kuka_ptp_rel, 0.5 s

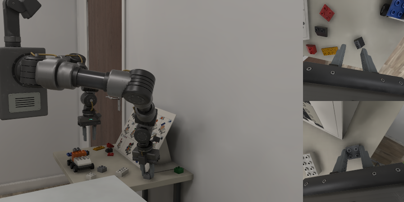R joints 85 48 -123 100 -40 -14 -74, 514 -329 21, 21 14 -97, 53 -85 0, 31. L joints 91 12 -115 111 -66 -8 -87, 428 99 92, 0 0 -100, -100 7 0, 39. Torso joints 793. Base. Camera -253 -1456 571, 56 81 -16, 82 -57 1

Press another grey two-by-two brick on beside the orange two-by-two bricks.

R: PTP_REL {A1 2.36, A2 0.04, A3 0.25, A4 6.18, A5 -2.55, A6 -1.59, A7 -0.05}
R: GRIP(19.8)
L: PTP_REL {A1 0.01, A2 0.07, A3 0.00, A4 0.12, A5 0.01, A6 -0.06, A7 0.04}
